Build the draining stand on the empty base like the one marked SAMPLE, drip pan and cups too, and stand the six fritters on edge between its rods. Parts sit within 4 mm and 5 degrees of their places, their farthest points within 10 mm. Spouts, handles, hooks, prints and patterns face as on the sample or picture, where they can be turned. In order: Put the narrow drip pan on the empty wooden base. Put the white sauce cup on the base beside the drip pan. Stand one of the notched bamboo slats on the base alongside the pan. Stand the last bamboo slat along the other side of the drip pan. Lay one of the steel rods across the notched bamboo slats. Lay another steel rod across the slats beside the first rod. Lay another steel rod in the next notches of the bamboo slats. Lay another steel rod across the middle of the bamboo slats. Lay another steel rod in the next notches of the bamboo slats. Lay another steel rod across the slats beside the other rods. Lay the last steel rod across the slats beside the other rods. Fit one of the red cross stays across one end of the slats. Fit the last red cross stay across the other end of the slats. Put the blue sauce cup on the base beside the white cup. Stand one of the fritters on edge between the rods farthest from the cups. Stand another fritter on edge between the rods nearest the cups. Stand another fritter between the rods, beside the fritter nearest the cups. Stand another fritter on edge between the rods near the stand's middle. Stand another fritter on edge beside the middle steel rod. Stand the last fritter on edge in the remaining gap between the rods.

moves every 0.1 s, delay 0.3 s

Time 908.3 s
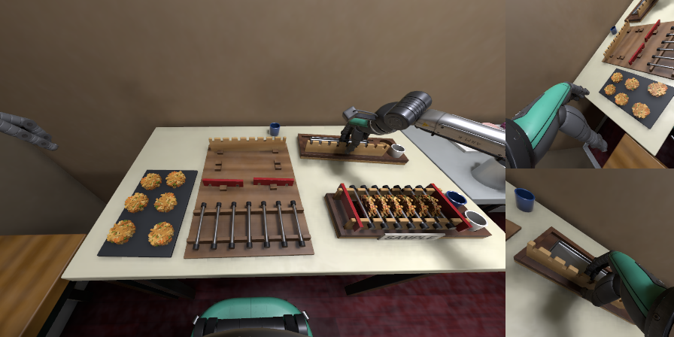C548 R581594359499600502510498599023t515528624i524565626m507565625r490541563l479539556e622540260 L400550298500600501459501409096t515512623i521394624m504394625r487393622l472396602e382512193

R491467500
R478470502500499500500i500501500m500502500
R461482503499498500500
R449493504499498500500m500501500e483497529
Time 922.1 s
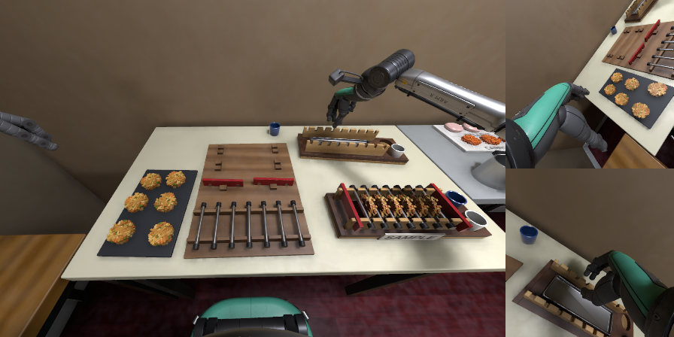C548 R568579375498600501500499600023t515528624i524566626m506565625r490540566l479539559e611539276 L400550298500600501459501409096t515512623i521394624m504394625r487393622l472396602e382512194

R490500497500497500500
hold
hold
hold
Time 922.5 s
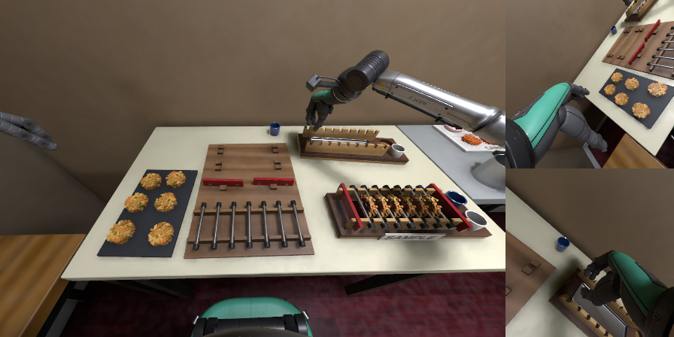C548 R551580371499600501486499599023t515528624i524566626m506565625r490540566l479539559e608539279 L400550298500600501459501409096t515512623i521394624m504394625r487393622l472396602e383512193

B499498502
B498493508
B495486517
B492478527
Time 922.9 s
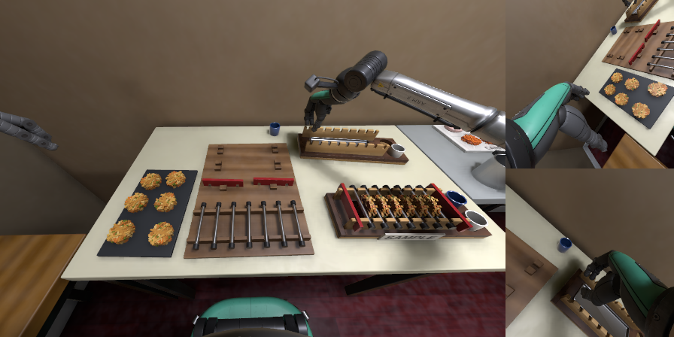C548 R551580370499600500485499599023t515528624i524566626m506565625r490540566l479539559e608539279 L400550298500600501459501409096t515512623i521394624m504394625r487393622l472396602e383512193

B490470536
B488463544
B487457551
B485452557
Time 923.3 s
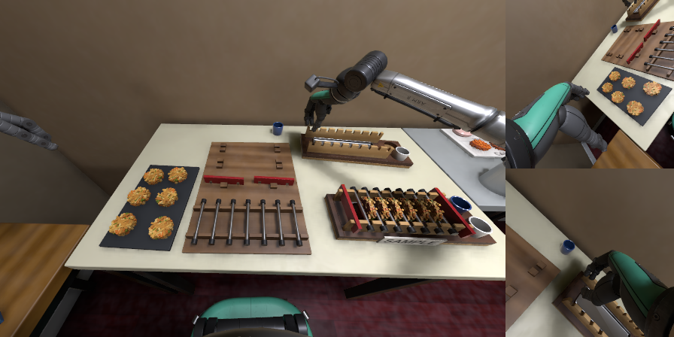C548 R551580370499600500485499599023t515528624i524566626m506565625r490540566l479539559e609539279 L400550298500600501459501409096t515512623i521394624m504394625r487393622l472396602e383512193

B484448562
B483446565
B484445566
R500500500 B484445566
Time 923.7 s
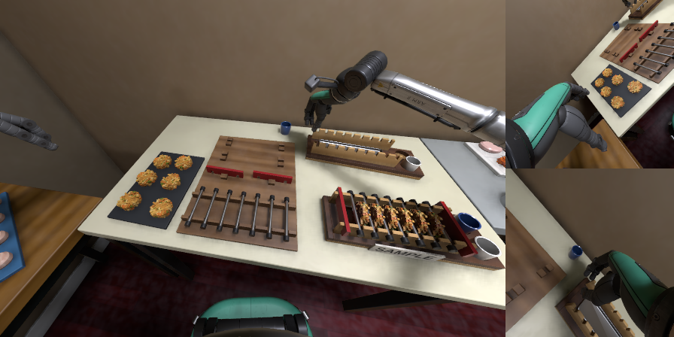C548 R551580370499600500485499599023t515528624i524566626m506565625r490540566l479539559e607539278 L400550298500600501459501409096t515512623i521394624m504394625r487393622l472396602e380512197

B484446565
B484448562
B485452557
B486457552
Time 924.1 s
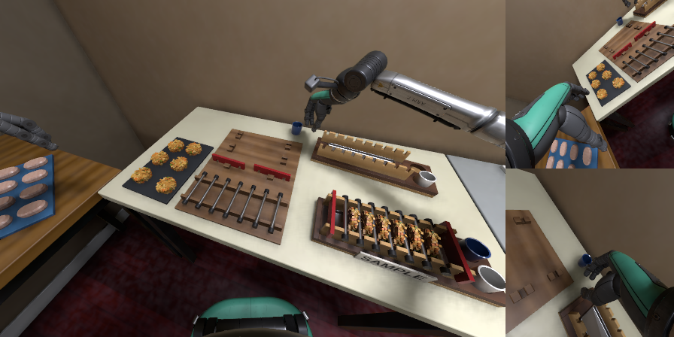C548 R551580371499600501485499599023t515528624i524566626m506565625r490540566l479539559e607539278 L400550298500600501459501409096t515512623i521394624m504394625r487393622l472396602e379512197

B488463545
B490469537
B492476528
B494484519
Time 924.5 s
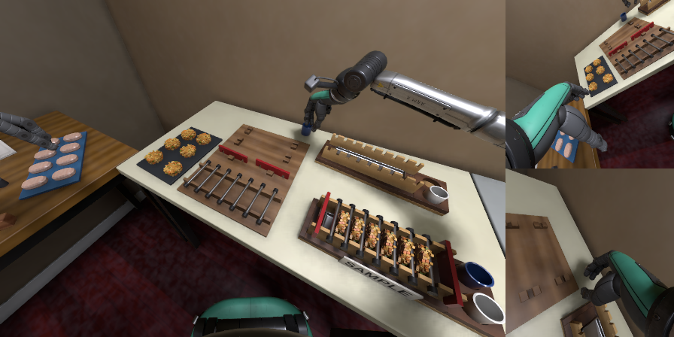C548 R550580371499600501485499599023t515528624i524566626m506565625r490540566l479539559e607539280 L400550298500600501459501409096t515512623i521394624m504394625r487393622l472396602e382512194

B497492510
hold
hold
hold
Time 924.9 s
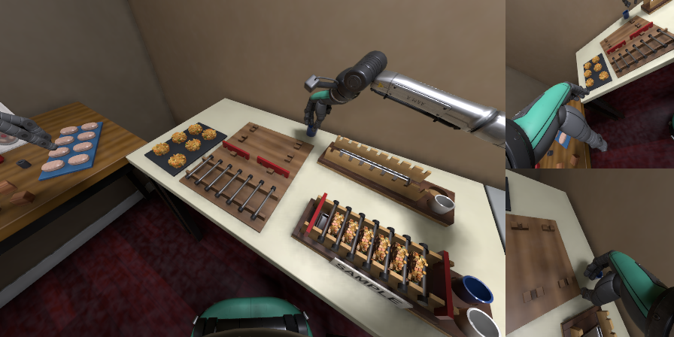C548 R550580370498600501485499599023t515528624i524566626m506565625r490540566l479539559e607539279 L400550298500600501459501409096t515512623i521394624m504394625r487393622l472396602e381512194

hold
hold
hold
hold
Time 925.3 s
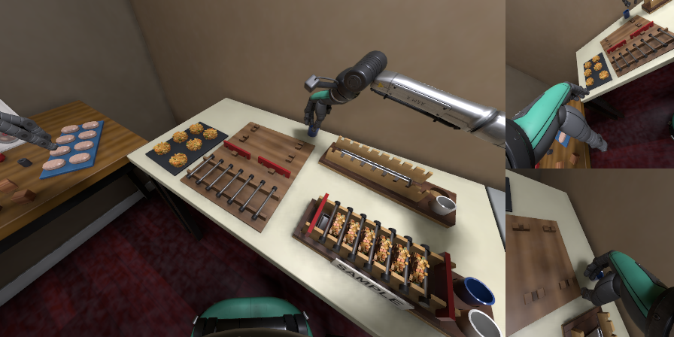C548 R551580370499600500485499599023t515528624i524566626m506565625r490540566l479539559e608539279 L400550298500600501459501409096t515512623i521394624m504394625r487393622l472396602e383512193

hold
R489501497500497500500t500501500i500499500
R477502493500494500500t501507498i500496499m500497499r500500499
R462503489500491500500t500502500i500497500m500498500r499500500
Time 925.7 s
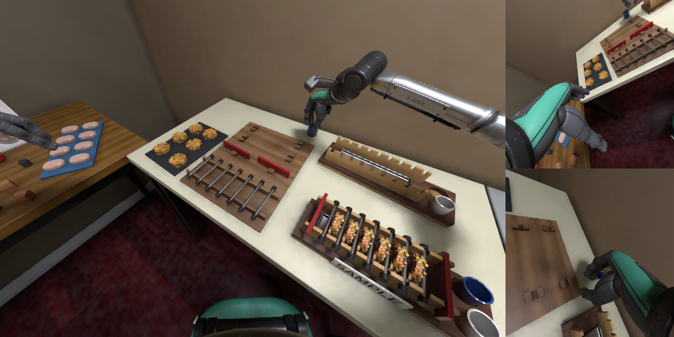C548 R551580370499600500485499599023t515528624i524566626m506565625r490540566l479539559e608539279 L400550298500600501459501409096t515512623i521394624m504394625r487393622l472396602e383512193

R453504487500489500500t501505499i500497499m500498499
R446505486500487500500t501510497i499495498m500495498r500500497l500501498
R445506485500486499500t501500500i500499500m500499500r501500500l500501500
R445505485500486499500t500503499i500498500m500498500r500500499l500500499
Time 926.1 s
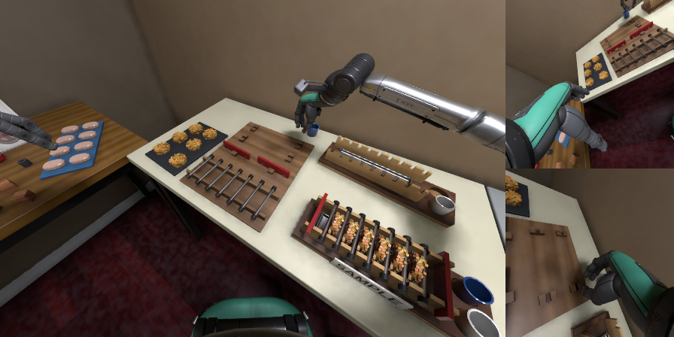C548 R537581367499600500474499597016t515532624i524562625m506563625r490540566l479539559e604540283 L400550298500600501459501409096t515512623i521394624m504394625r487393622l472396602e382512194

R446505485500486500500t499493502i501503501m500502501r500500502l500500501
R446505485500486500500m500502501
R446505485499486500500i500503501m500502501l500500501
R445505485500486500500
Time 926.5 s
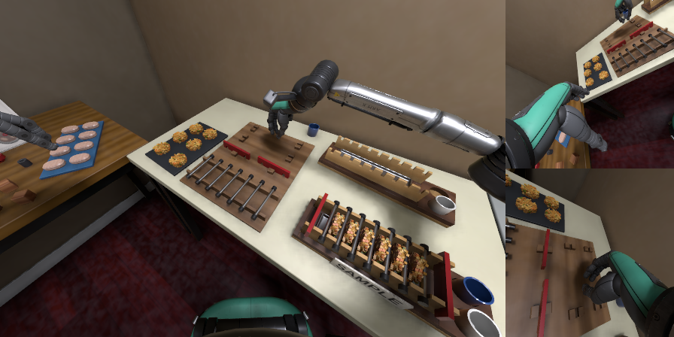C548 R516583361500600500456500590010t516536623i523560625m506561624r490540565l479539559e596542289 L400550298500600501459501409096t515512623i521394624m504394625r487393622l472396602e383512193

R445505485500486500500
R446505485500486500500
R446505485500486500500
R446505486500487500500
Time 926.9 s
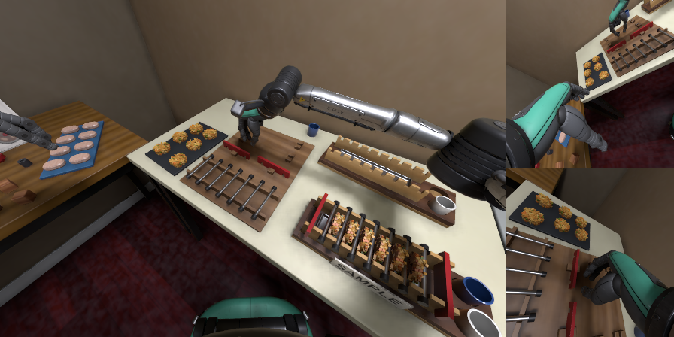C548 R494585355500600499439500580017t515531624i524563626m506563625r490540566l478539559e583543295 L400550298500600501459501409096t515512623i521394624m504394625r487393622l472396602e383512193

R445505485500487500500
R446504485500487500500
R449505486501487500500
R462508489501490501500
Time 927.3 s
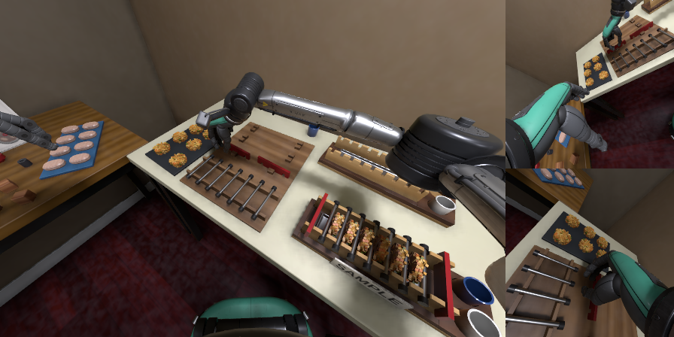C548 R475587350501600499427501569017t515531624i524563626m506563625r490540566l478539559e572544299 L400550298500600501459501409096t515512623i521394624m504394625r487393622l472396602e383512193

R476510493500494501500
R490508498
hold
hold
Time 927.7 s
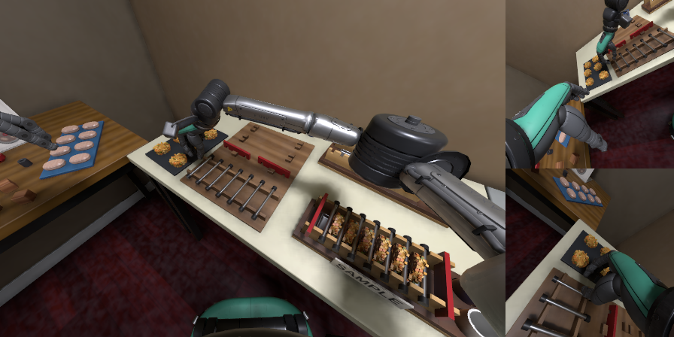C548 R457590345501600500417501556017t515531624i524563626m506563625r490540566l479539559e556545300 L400550298500600501459501409096t515512623i521394624m504394625r487393622l472396602e383512194

hold
R506501496
R511504493
R513509492501500500500
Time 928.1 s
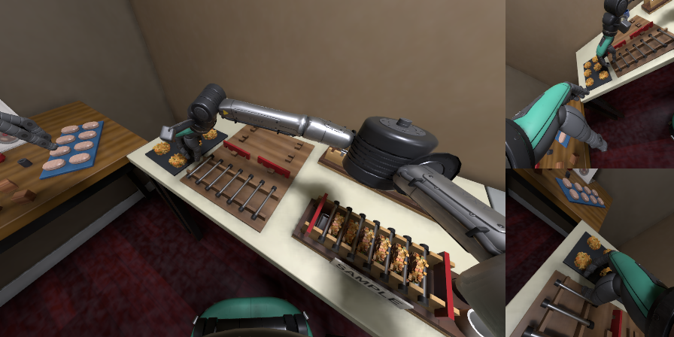C548 R455592345500600499417501555017t515531624i524563626m506563625r490540566l479539559e554546300 L400550298500600501459501409096t515512623i521394624m504394625r487393622l472396602e383512193

R511512493
R507514495
R503513498
R500508500
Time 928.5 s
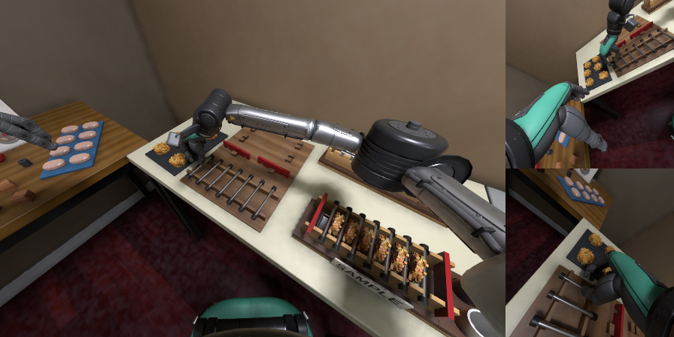C548 R459594342500600500417500555017t515531624i524563626m506563625r490540566l479539559e558547300 L400550298500600501459501409096t515512623i521394624m504394625r487393622l472396602e382512193

hold
R500500500
hold
hold
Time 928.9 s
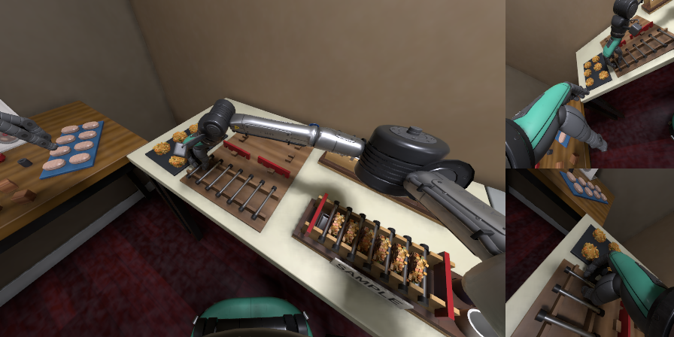C548 R460598342500600500417500555017t515531624i524563626m506563625r490540566l479539559e560549299 L400550298500600501459501409096t515512623i521394624m504394625r487393622l472396602e383512193

Rt500504500i500494500m500495500
hold
Rt500504500i500494500m500495500
Rt500504500i500494500m500495500
Ri500494500m500495500
Rt500504500i500499499m500499500
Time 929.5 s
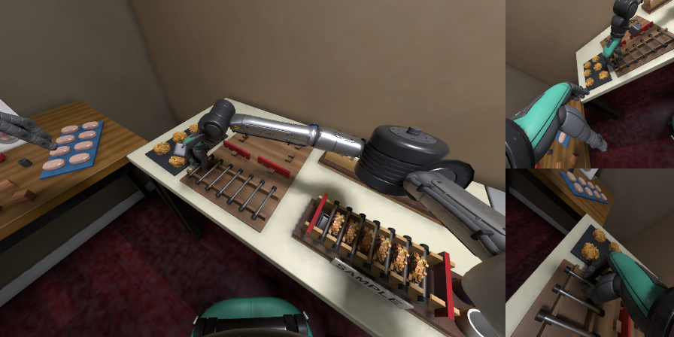C548 R460598342500600500417500555009t515535624i524558626m506558625r490540566l479539559e560549299 L400550298500600501459501409096t515512623i521394624m504394625r487393622l472396602e383512193

Rt500502499i499496498m500498499
Rt501506498i499495498m500497498r500500498l500500498
Rt501505498r500500497
Rl501500497
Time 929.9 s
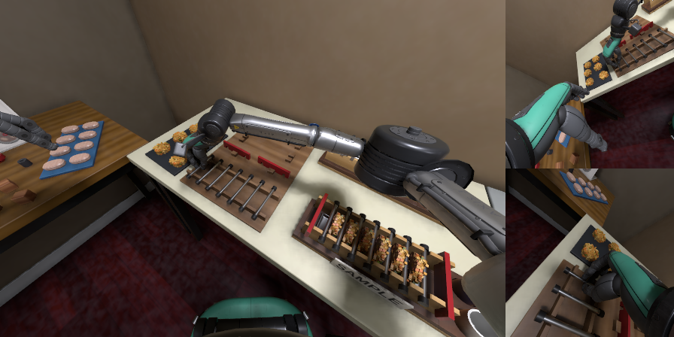C548 R460598342500600500417500555006t515536625i524556626m507557626r490540566l479539559e560549299 L400550298500600501459501409096t515512623i521394624m504394625r487393622l472396602e383512193

Rr500500497
Rr500500497l501501498
Rl500500498
R500498499
R501488499r500501498l500501498
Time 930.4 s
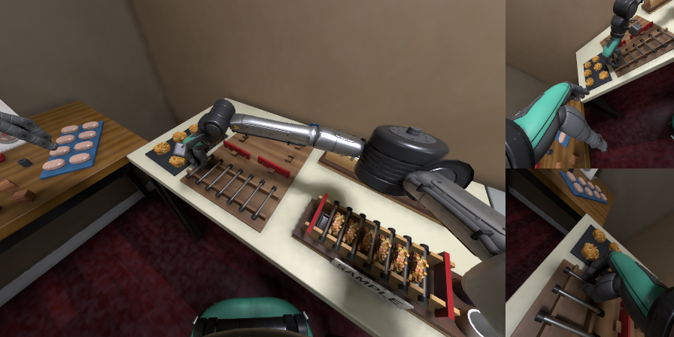C548 R460598342500600500417500555005t515537624i524556626m507556625r490540562l479539556e560549299 L400550298500600501459501409096t515512623i521394624m504394625r487393622l472396602e383512193

R504478500
R519473502
R535477503
R550484505
